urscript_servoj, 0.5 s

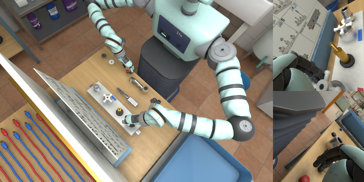R joints 45 64 -56 137 91 -63 -2, 299 -102 40, 0 1 -100, -5 100 1, 37, tips 12 15 104, 20 64 105, 5 64 105. L joints 81 69 -77 113 85 -51 43, 516 151 112, -3 -2 -100, -76 65 1, 21, tips 12 -20 104, 20 -52 106, 6 -55 105. Torso joints 203. Base. Camera 653 234 881, -32 -22 -92, -71 70 9
servoj([0.7801, 1.1232, -0.9794, 2.3876, 1.5820, -1.1042, -0.0430]) # right
rq_move(139) # right
set_thumb([0.012, 0.015, 0.104]) # right
set_index([0.020, 0.064, 0.105]) # right
set_middle([0.005, 0.064, 0.105]) # right
servoj([1.4189, 1.2086, -1.3417, 1.9673, 1.4832, -0.8965, 0.7520]) # left
rq_move(189) # left
set_thumb([0.012, -0.020, 0.104]) # left
set_index([0.020, -0.052, 0.106]) # left
set_middle([0.006, -0.055, 0.105]) # left
set_torso([0.203])
set_base([0.000, 0.000, 0.0000])

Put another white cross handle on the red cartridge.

set_thumb([0.013, 0.014, 0.104]) # right
set_middle([0.006, 0.064, 0.105]) # right
servoj([1.3701, 1.1858, -1.3489, 1.9504, 1.4154, -0.8640, 0.7551]) # left
rq_move(237) # left
set_thumb([0.015, -0.042, 0.097]) # left
set_index([0.019, -0.041, 0.102]) # left
set_middle([0.005, -0.045, 0.101]) # left
set_base([0.000, 0.000, 0.0003])
